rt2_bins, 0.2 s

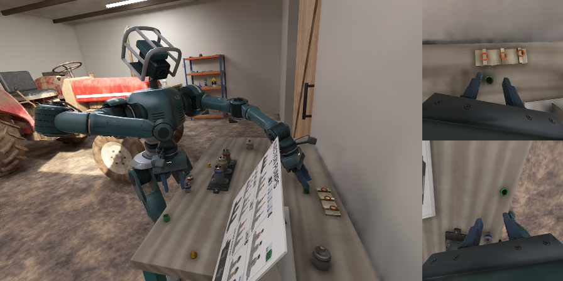R 420 -220 104, 1 1 -100, -57 -82 -1, 45. L 731 145 55, 49 11 -87, 23 -97 0, 45. Base. Camera 961 -543 495, -67 65 -35, 71 69 -9

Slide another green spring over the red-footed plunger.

0 132 99 111 128 128 128 151 128 128 128 128 128 128 151 128 128 128
